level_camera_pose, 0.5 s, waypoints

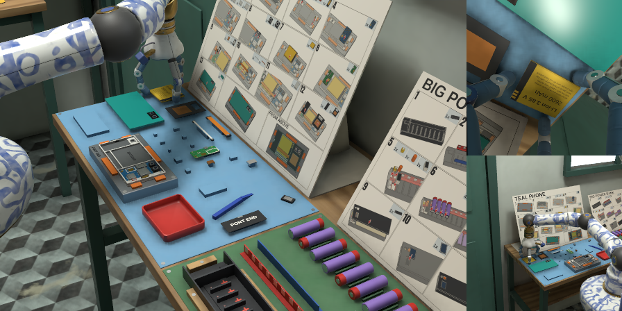R -162 697 1401, 0 100 0, -54 0 84, 79, tips 0 -48 147, 41 24 146, -41 24 146. Base. Camera 717, 0 53 85, 100 0 0
R460674600500600500446500584079t500500500i500500500m500500500 B500500500

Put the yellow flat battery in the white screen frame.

R460675600500600500446500584077i498499500m502499500
